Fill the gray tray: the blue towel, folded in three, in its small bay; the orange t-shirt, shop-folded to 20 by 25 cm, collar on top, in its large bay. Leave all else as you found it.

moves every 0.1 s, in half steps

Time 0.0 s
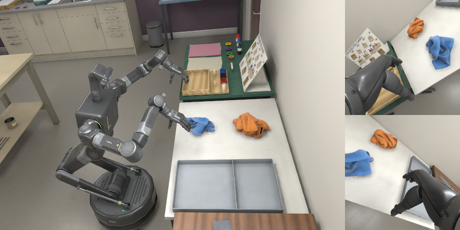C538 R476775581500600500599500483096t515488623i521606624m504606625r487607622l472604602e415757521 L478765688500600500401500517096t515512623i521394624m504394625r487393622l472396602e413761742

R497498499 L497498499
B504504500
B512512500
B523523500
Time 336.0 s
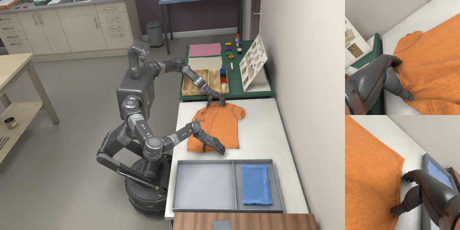C538 R523820572501600501598499482096t517491623i521605624m504606625r487607621l472603603e444754520 L540820682501599486400502507096t515512623i521395624m504394625r487393622l472396602e478771762

R493510475t492502499 Lr501500500
R494508481t493502500
Rt493502501
hold
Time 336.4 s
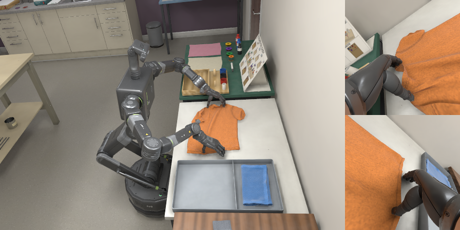C538 R522820569501600501598499483096t515492623i521605624m504607625r487607621l472603603e442754519 L540820682501599486400502507096t515512623i521395624m504395625r488393622l472396602e478771762

Rt494502500
Rt494501499 Lm499499500
hold
hold
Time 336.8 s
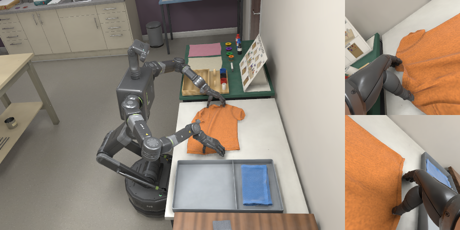C538 R522820569501600501598499482096t514492623i521605624m504606625r487607621l472603603e442754519 L540820682501599486400502507096t515512623i521395624m504394625r488393622l472396602e478771762

Rt496501500
hold
Rt497501500
hold
Lm498499500
Rt497501500
L499502498
Rt498501500
L500500500
Rt498501501 L500500500m499499500
Rm500500501
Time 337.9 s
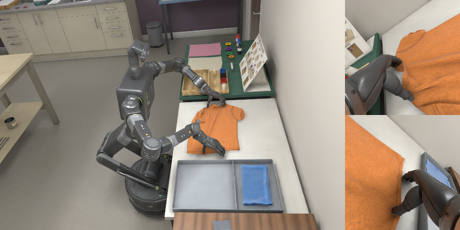C538 R522820569501600500598499483096t515492623i521605624m504606625r487607621l472603603e442754519 L540820682501599486400502507096t515512623i521395624m504394625r488393622l472396602e478771762

L500502500
R496510495t498500499
Rt498500499
L500500500
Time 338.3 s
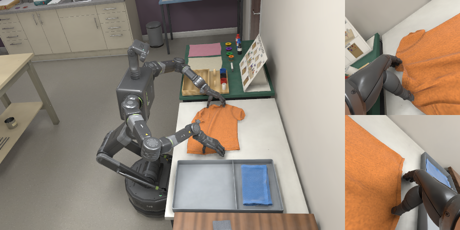C538 R522820569502600500598499483096t516492623i521605624m504607626r487607621l472603603e442754519 L540820682501599486400502507096t515512623i521395624m504394625r488393622l472396602e478771762

Rt498501500m500500499 Lm499499500
L500502500
hold
Rm499500500 L500500500
hold
L500502500
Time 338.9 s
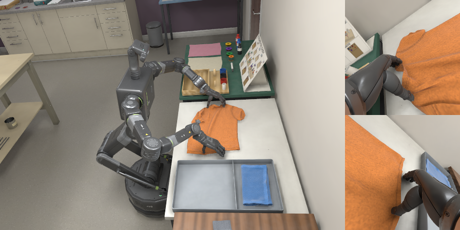C538 R522820569501600500598499483096t516492623i521605624m504607625r487607621l472603603e442754519 L540820682501599486400502507096t515512623i521395624m504394625r488393622l472396602e478771762

Lm499499501
Rm500499501 L500500500
hold
L500502500
hold
L500502500
hold
Rt497501500 Lm499499499
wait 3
Rm500499500
hold
hold
Rm500498501
hold
Lm498499501
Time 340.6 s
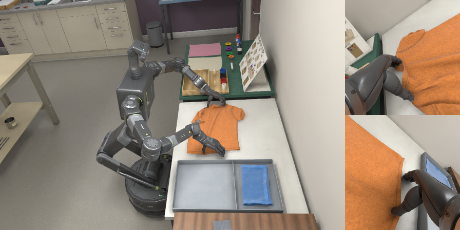C538 R522820569502600500598499483096t516492623i521605624m504606625r487607621l472603603e442754519 L540820682501599486400502507096t515512623i521395624m504393625r488393622l472396602e478771762

hold
hold
hold
Lm499499500
Rm500498500
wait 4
L500500500
hold
Lm499499499
Rt496502501 L500502500
hold
L500500500
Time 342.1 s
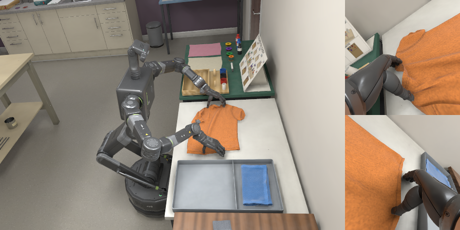C538 R522820569501600500598499483096t516492623i521605624m504606625r487607621l472603603e442754519 L540820682501599486400502507096t515512623i521395624m504393625r488393622l472396602e478771762

hold
Rt496500499 L500500500
hold
Lm498500501
Rt497501500m500499501
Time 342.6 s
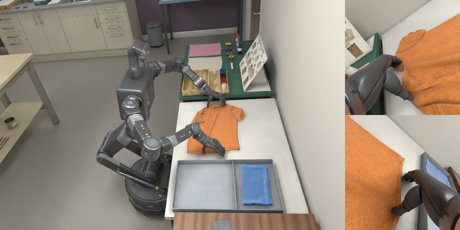C538 R522820569501600500598499482096t515492622i521605624m504606625r487607621l472603603e442754519 L540820682501599486400502507096t515512623i521395624m504394625r488393622l472396602e478771762

hold
L500500504
L501502508
L501502513
L502502514m499500500
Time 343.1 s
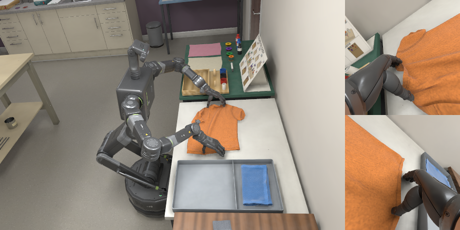C538 R522820569502600500598498483096t516492623i521605624m504606626r487607621l472603603e442754519 L540820683501599486400502507096t515512623i521395624m504393625r488393622l472396602e478770763

Rm500499500 L502502514
Rm500499500 L504502514
Rm500499500
Rm500500501
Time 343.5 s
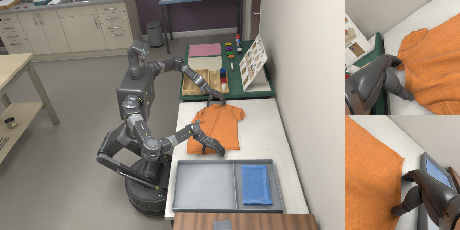C538 R522820569501600500598499483096t516492623i521605624m504606625r487607621l472603603e442754519 L540820686501599486400502508096t515512623i521395624m505393625r488393622l472396602e476770764

Rm500500501
Lm497501500
Lr499500500
Rm500500499
hold
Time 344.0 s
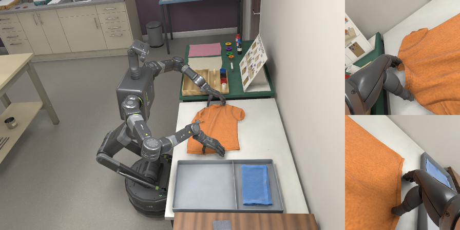C538 R522820569502600500598498483096t516492623i521605624m504606625r487607621l472603603e442754519 L540820686501599486400502508096t515512623i521395624m504393625r487393622l472396602e476770764

Lm497501501
Lr501500500
Rt498504502i500497501m500498500r500498500l500499501 Lt500495501i500503501m498502500r501501500l500501501
R497506497t499514502i500489501m500492500r500493500l500494503 L500500504t500488501i500512501m499508500r501507500l500504503
R497502497t499517501i500484501m500487500r500487500l500491505 L501496508t500484501i500516501m500512500r500512500l500509505
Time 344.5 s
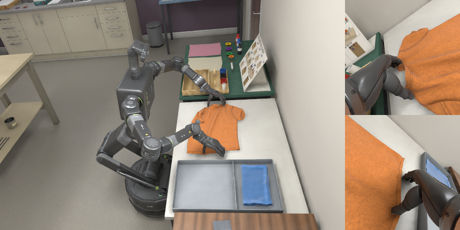C538 R522820569501600501598499483094t516493624i521601625m504603625r487604621l472601604e442754519 L540820686501599486400502507094t515507624i521399625m504396625r487396622l472397603e476769764

R497492497i500487501m500487501r500487500 L502484510t500486500i500514500m500513500r500512500
R499478498t499513500i500488500m500487500r500487500l500492503 L502472510t500487500i500512500m500512500r500511500l501508504
R503460501t499512500i500488500m500488500r500487500l500490502 L503456503504502500500t500487500i500513500m500512500r500512500l501510503
R505442507t500511500i500489500m500488500r500488500l500488501 L504446494511508500500t500486500i500513500m500512500r500512500l500510502
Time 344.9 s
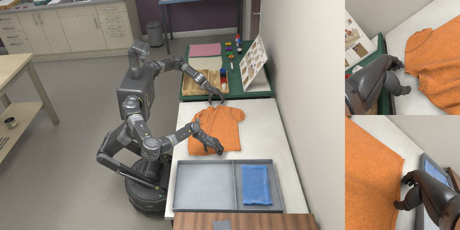C538 R522817569501600500598499483058t515511624i521583625m504586625r487587621l473587610e441753519 L541815688500599487400501507059t515489624i521418625m504412625r487412622l473409608e476767765

R508432514t500510500i500488500m500488500r500488500 L508432483517512499500t500488500i500512500m500512500r500512500l500511501
R515424520t500509500i500489500m500488500r500488500l499496498 L514424477520514500500t500491500i500506500m500512500r500512500l500512500
R518422523499498503500t500507500i500494500m500490500r500490500l499494499e525468509 L517420473516518502500t500498500i500504500m500511500r500512500l500512500
R521424524500496504500t500502500i500497500m500495500r500495500l500497500e529464512 L517424473510524504500t500499500i500503500m500505500r500505500l500505500
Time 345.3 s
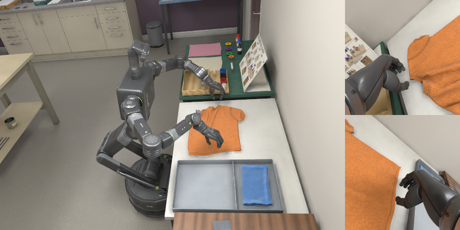C538 R525803572501600500599499483032t515523624i521570626m504571625r487571621l472577609e444748520 L544802684500600499401500517034t515477624i521429625m504428625r487427622l473424609e484763760

R521428528500494504500t500502500m500497500r500497500l500495500e532464514 L514428472507528506500t500498500m500504500r500504500l500505500
R522428532501492506500t500506499i500494499r500499500l500496500 L514430468502528506500t500501500i500500501m499500500
R523430534501492506500t500499500i500499500l500500499 L515432463502530506500t501487497i500506499m500504499
R526430535501492506500t500502500i500498500m500499500l500498500 L516432461502530506500t500498500i500501500m500501500e534468464
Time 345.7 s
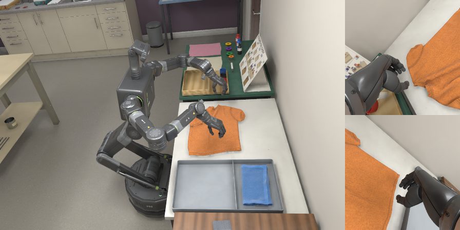C538 R530789578497600500599503488025t515527624i521566625m504568625r488569621l472572609e451741523 L547788678496600502407495536029t515475624i521432626m504431625r487431622l472429609e491758754

R522442532500494504500t500499501i500502500 L512440462502526504500t501491498i500505498m500503499e531470465
R518454527500494504500 L509454470499520503500t500505501i500498500m500499500e524478470
R510474518t500499500i500502500 L505474481499512503500
Rm500501500 Li500497501m500499501
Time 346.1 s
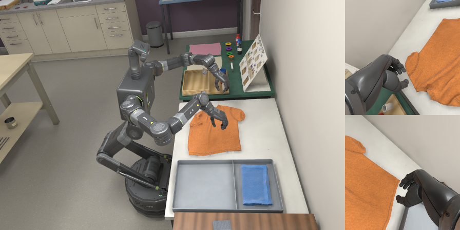C538 R534780583494600500599506492027t515526625i521568625m504568625r488569621l472571609e457737528 L549779672493600504413492549025t515473624i521433625m504432625r487431622l472429609e496754748

hold
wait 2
L498498501
hold
hold
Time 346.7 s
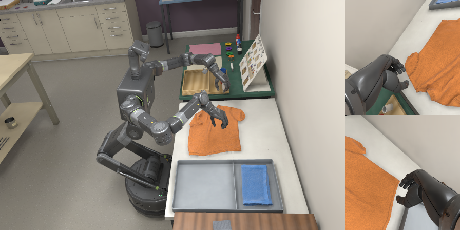C538 R534779583494600500599506492028t515525624i521568625m504569625r488569621l472571609e457737528 L549778672493600503413492549028t515475624i521432625m504432625r487431622l472429609e496754748

R498500501
hold
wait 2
R509508496r500498500l500499500 L511508495502496499500t500504500i500496500m500496500r500496500l500496500
R521520493500502500500t500505499i500497499m500499499 L528522488502492499500
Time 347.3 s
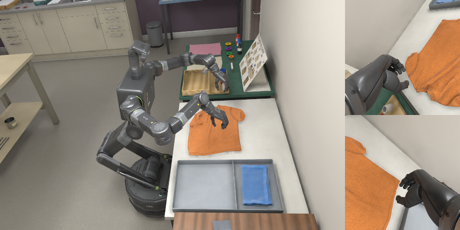C538 R534780583494600500599506492028t515525624i521568625m504569625r488569621l472571609e458737528 L550779672493600504413493548030t515476624i521431625m504431625r487430622l472428609e496754748

R538534488500504500500t500502500i500498500m500498500r500499500 L548538480499486498500
R550544485499504498500t500505499i500498500m500499500 L561548474499482498500
R555550485499506498500t501510498i500495499m500497500 L566554472499480498500
R555550485501506497500t500500501i500500501m499500500 L568554471499480498500
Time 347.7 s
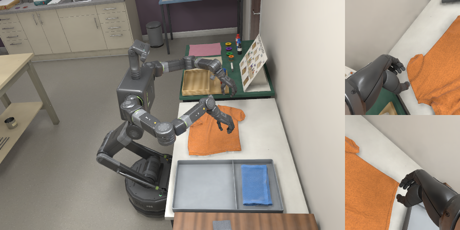C538 R543789581494600500599506489020t515531623i521565625m504567625r488567621l472570609e462741531 L561788667493600503408493539036t515479624i521428625m504428625r487427622l472425609e500757739

R555548485501506497500t500496501m500500501 L568552471498480496500
R554550484i500503501 L568552471498480496500
R556550485499504498500e530520529 L568554471500478496500e521512432
R554548484499506498500 L566552472501480497500e520508429
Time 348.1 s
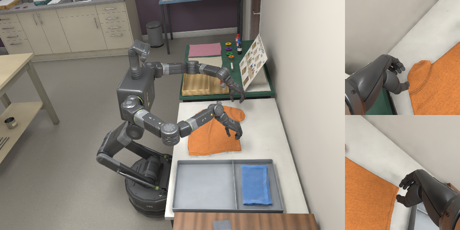C538 R553798578494600501599506486024t515528624i521566626m504567626r488567621l472570609e467746536 L573797662494600501404494527036t515479624i521428625m504428625r487427622l472425609e504761727

R545538487m500500499 L555542476499484498500
R531528491501504497500 L540530483499488498500
R516512496 L520514491
R504502500
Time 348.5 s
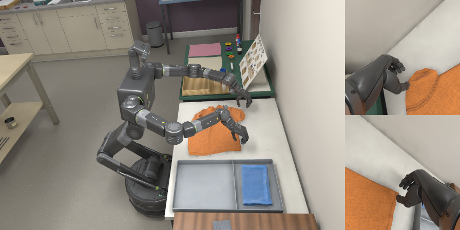C538 R562805576495600501598505483024t515527624i521567626m504567625r488567621l472570609e471749540 L584806658494600501402494517036t515479624i521428625m504428625r487427622l472425609e506762717

L498498501499498498500
hold
hold
hold
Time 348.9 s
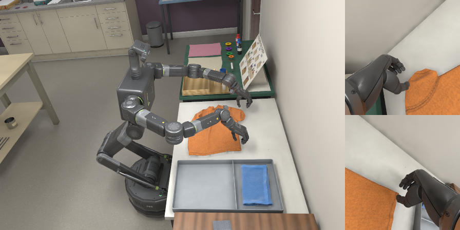C538 R562805576495600501598505483024t515527624i521567626m504567625r488567621l472570609e471749540 L584806657495600501401495516036t515479624i521428625m504428625r487427622l472425609e506762717

R497522499 L499520503
R497544497 L499544503
R494562496 L499560503
R496556495 L498556501
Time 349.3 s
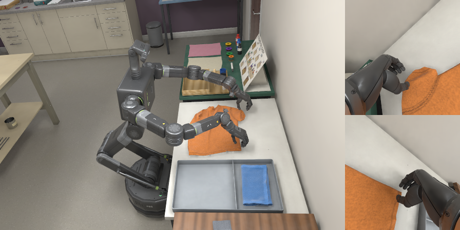C538 R562813575495600501598505483024t515527624i521567626m504567625r488567621l472570609e471753541 L584813658495600501401495516036t515479624i521428625m504428625r487427622l472425609e506766717

R497536497 L498536501
R497512499
hold
hold
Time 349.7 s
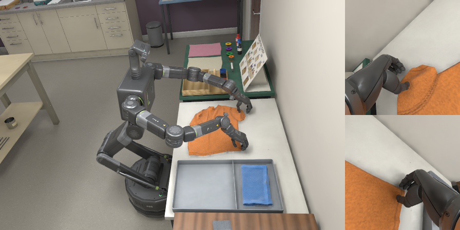C538 R562818575496600501598505483024t515527624i521567626m504567625r488567621l472570609e471755541 L584818658495600501401495516036t515479624i521428625m504428625r487427622l472425609e505768716

hold
R498500501 L498500501
R498504501 L498504501
R498508501 L496508502
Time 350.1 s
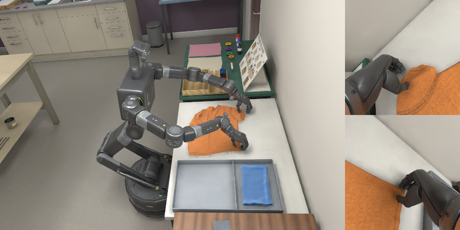C538 R562818575495600501598505483024t515527624i521567626m504567625r488567621l472570609e471755541 L584819658495600501401495516036t515479624i521428625m504428625r487427622l472425609e505768716

R496510502 L496510502
R496508502 L496508502
R498508501 L498510501t500500501
R498508501
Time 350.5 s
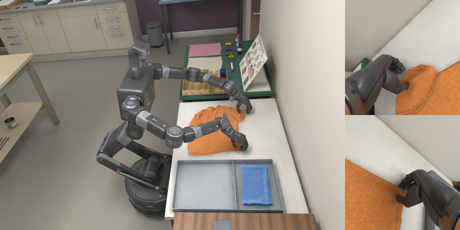C538 R562820575496600501598504483024t515527624i521566625m504567625r488567621l472570609e470756541 L584820658496600500401496516036t515479624i521428625m504428625r487427622l472425609e505769716

R498508501
Ri500501500 Lm500499500
hold
Rt500499500
hold
Li500499501
Rt500502500i500499500m500498500r500498500l500497500 L497508503t500497500i500501501m500502501r500503500l500502500
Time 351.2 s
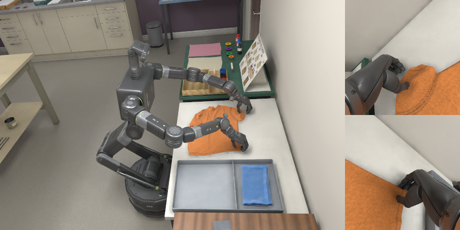C538 R562820575496600501598504483024t515527624i521566625m504567625r488567621l472570609e471757541 L584820657495600500401495516036t515479625i521428625m504428625r487427622l472425609e505769715

R494506501t500504500i500496500m500496500r500495500l500495500 Lt500494500i500504500m500505500r500506500l500505500
R492506501l500494500 L497508503i500506500m500505500
R492506501t500504500i500496500m500496500r500495500l501494500 L496506502t500494500i500507500m500506500r500506500l500505500
R492504501t500504500i500496500m500496500r500495500l501494500 Lt500494500i500506500m500505500r500506500l500505500
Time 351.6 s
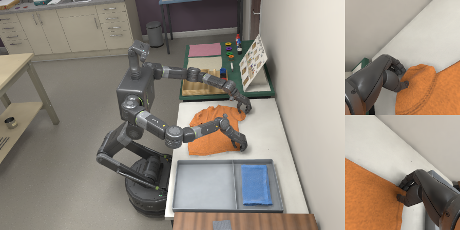C538 R561820575496600501598504483017t515530624i521563625m504562625r488562621l472562609e470757541 L584820657495600501401495516026t514475625i521435626m504434626r487435622l472431609e505769716

R490506502i500496500m500496500r500495500l500494500 Lt500493500i500506500m500505500r500506500l500505500
R489506500498500501500t500504500i500495500m500496500r500495500l500495500 Lt501493500i500506500m500506500r500506500l500505500
R491504499t500504500i500495500m500496500r500495500l500495500 Lt501492499i500506500m500506500r500506500l500505500
R492504501i500495500m500496500r500495500l500494500 Lt501492499i500507500m500506500r500506500l500505500
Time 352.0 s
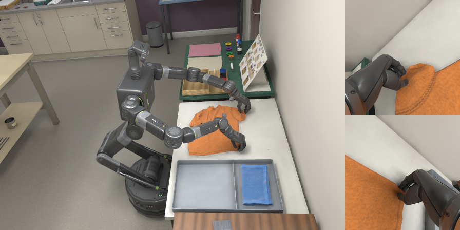C538 R560820575496600501598504483007t515535624i521557625m504557625r487555622l472556609e470757540 L584820657495600501401495516013t514469625i521442626m504441626r487442622l472438609e505769716

R494506501t500503500i500495500m500496500r500495500l500494500 L499506503t501492499i500507499m500506499r500506500l500506500
Rt500504500i500494500m500495500r500495500l500494500 Li500507500m500506500r500506500l500506500
Rt500504500i500494499m500495500r500495500 Lt500494500i500506500m500505500r500506500l500506500
Rt500505500i500493499m500495500r500496500 Lt500494500i500506499m500505500r500506499l501506500
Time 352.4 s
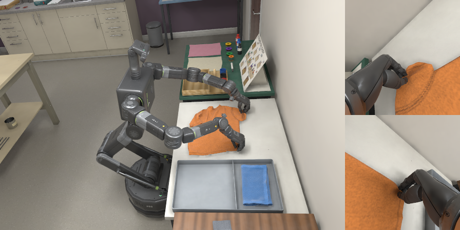C538 R560820575496600501598504483001t515537625i521553626m504553626r487549622l472549610e470757540 L584820657495600501401495516001t514464625i521449626m504448626r487450622l472445609e505769716

Rt500506500i500493498m500495500 Lt500498499m500506499l501506500
Rt500503499i500497499m500498499 Lt501491497i500506498m500503499l500505500
R496506500t501517494i499489496m500494497 Lt503477491i498513495m501505497
Rt503530487i498482493m501490495 Lt504465484i497518491m501507495
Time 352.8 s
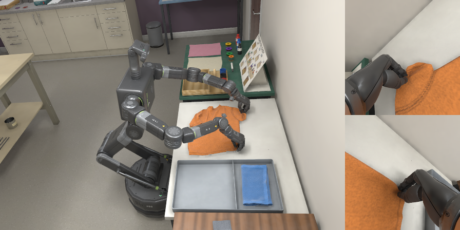C538 R560820575496600501598504483000t515538625i522553626m504551626r487547622l472549610e470757540 L584820657495600500401495516000t514464625i520450625m504451625r487453621l472451610e505769716

Rt505538481i497477490m501488494 Lt505461481i498521490m501508495
hold
hold
hold
Rm502488494
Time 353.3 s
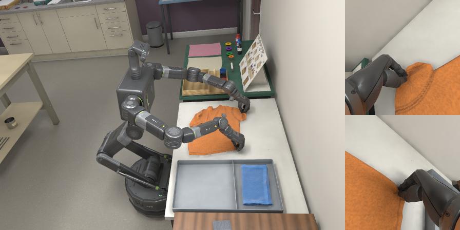C538 R560820575496600501598504483000t514540625i522551626m503551626r487547622l472549610e469757540 L584820657495600501401495516000t514462625i521450625m505451625r487453621l472451610e505769716

hold
hold
R498502501i497478490 L499500503
R499498503 L499496503
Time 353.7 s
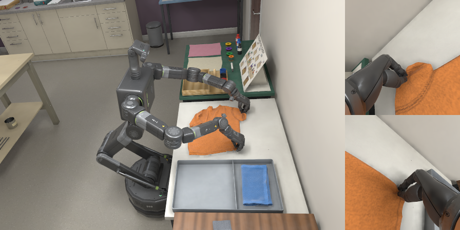C538 R559820575496600501598504483000t515540625i522551626m508551626r487547622l472549610e469756540 L584820657495600501401495516000t514462625i521450626m505450625r487453621l472451610e505769716

R498490501 L501490502501502497500
R497486499 L500484500
R498484494499500498500 L498484496500502496500
R499488492 L499488492
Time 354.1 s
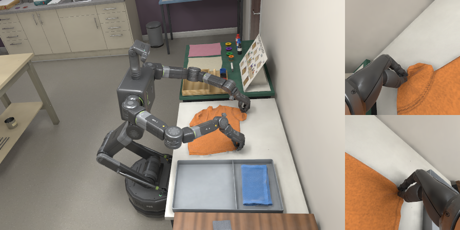C538 R560818575496600500598504483000t515540625i522551626m508551626r487547622l472549610e469756539 L585818657496600501402496517000t514462625i521450626m505450625r487453621l472451610e505768716

R499492483498500496500 L501494487498500496500
R499496477500500496500 L504496479
R497498467 L503496472498500496500
R498498464501500497500 L504496468500500496500
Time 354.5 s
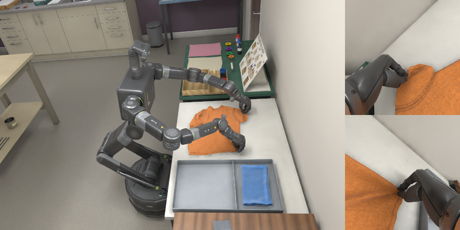C538 R560817569498600500599502483000t515539625i522551626m508551626r487547622l472549610e467756537 L586817652499600500402499517000t514462625i521450626m505450625r487453621l472451610e505768713

R498496466498500496500 L503496471
R497496473 L503498477
L502498488499500498500
R498498494
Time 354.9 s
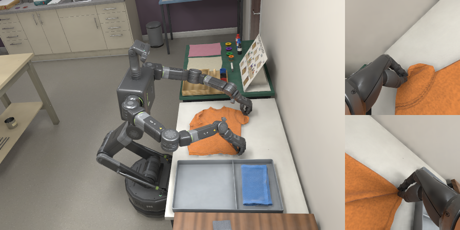C538 R560817564500600500599500483000t515539625i522551626m508551626r487547622l472549610e465756535 L587817648500600501401500517000t514462625i521450626m505450625r487453621l472451610e506768709

hold
hold
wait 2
R499496503 L497498503
hold
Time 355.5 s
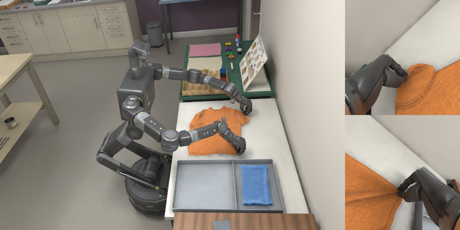C538 R560817564500600500599500483000t515539625i522551626m508551626r487547622l472549610e465756535 L587817648500600501402500517000t514462625i521450626m505450625r487453621l472451610e506768709

hold
R497498503
hold
hold
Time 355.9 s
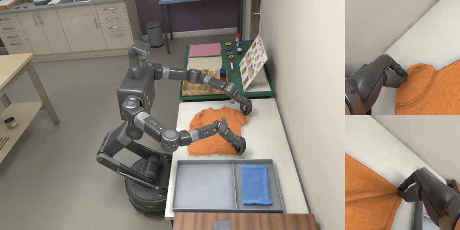C538 R560817565500600500599500483000t515540625i522551626m508551626r487547622l472549610e465756535 L586817649500600501402500517000t514462625i521450626m505450625r487453621l472451610e506768709

R498498501
R498494501499500498500 L496492502
R496490502500500496500 L493480503499500498500
R490482502499500492500 L486464504498500496500
R486478504498500490500 L479452507499500492500
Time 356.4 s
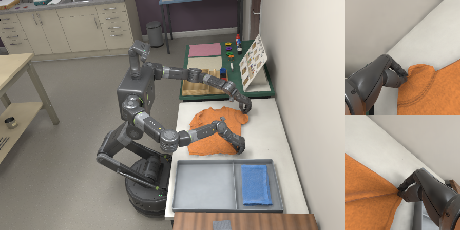C538 R559816565502600500599498483000t515539625i522551626m508551626r487547622l472549610e464755534 L586814649501600500402501517000t514462625i521450626m505450625r487453621l472451610e506767711

R482474503497500488500e481490482 L470448506499500492500
R480474504499500487500e479488481 L463452509499500492500
R476476504499500487500 L458456509498500494500
R473480507498500490500 L452460510498500494500e495490539
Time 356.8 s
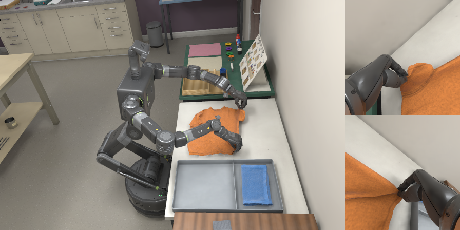C538 R555811565512599498598488483000t515539625i522551626m508551626r487547622l472549610e459754529 L578804650508600499402508517000t514462625i521450626m505450625r487453621l472451610e505766719

R470484506498500490500 L446468510499500494500e493492540
R470488506498500490500 L442478512499500494500
R468492507498500490500 L440488513498500496500
R466494508498500490500 L439494511498500496500
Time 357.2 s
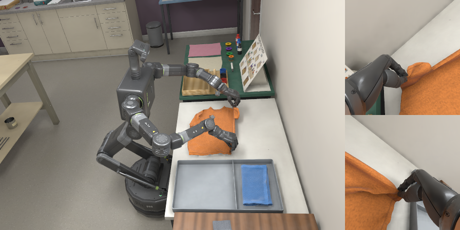C538 R550809566518598497597481483000t515539625i522551626m508551626r487547622l472549610e454754526 L567800652512599498402512517000t514462625i521450626m505450625r487453621l472451610e503766727

R466496508498500490500 L439494511500500496500
R466498506498500490500 L439496511499500494500
R467500505498500490500 L440500513499500494500
R468502507498500490500 L440508513498500494500
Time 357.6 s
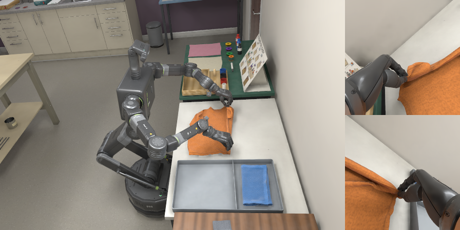C538 R544809567525597495595474483000t515539625i522551626m508551626r487547622l472549610e449756523 L555800654516599498403516517000t514462625i521450626m505450625r487453621l472451610e500768734

R468508507498500490500 L442518512498500496500e483512527
R471512508498500490500 L444526511500500496500e482514525
R472518505498500490500 L447534509499500494500e483520520
R474520505498500490500 L454538509499500494500
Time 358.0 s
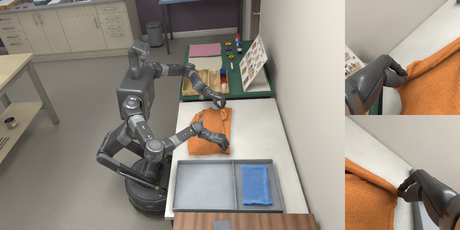C538 R538812568532595494593468484000t515539625i522551626m508551626r487547622l472549610e444758521 L545805656520598497403520517000t514462625i521450626m505450625r487453621l472451610e496771739

R478522505500500489500 L462544508499502494500
R480524504499500487500 L468546507499502494500
R483524505497500488500 L472548505498500494500
R484520504498500490500 L478538505498500494500
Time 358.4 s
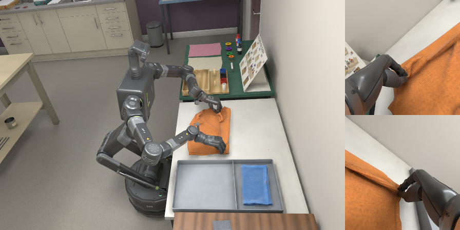C538 R535817569539592493590460484000t515539625i522551626m508551626r487547622l472549610e441763520 L539815657524597496404524517000t514462625i521450626m505450625r487453621l472451610e492777742

R490512502499500492500 L486524504
L494510502499500498500
hold
hold
hold
